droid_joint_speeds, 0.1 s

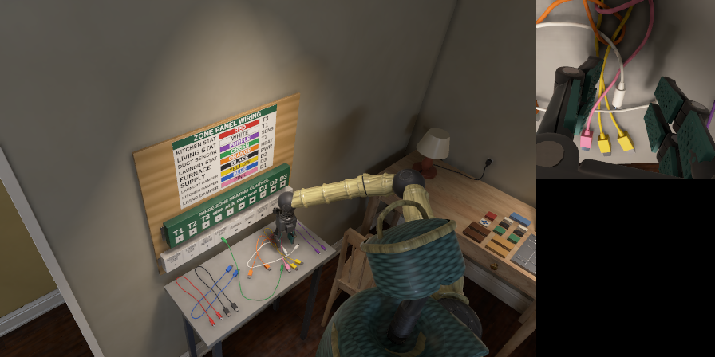R joints 101 26 59 92 -78 -65 -121, 784 -59 60, -3 0 -100, 1 -100 0, 54. Torso joints 675. Camera -235 454 1332, 72 -29 -63, -34 -94 5

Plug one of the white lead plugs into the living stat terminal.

[0.01, 0.01, -0.03, 0.07, -0.10, 0.08, 0.01, 0.82, 0.000]
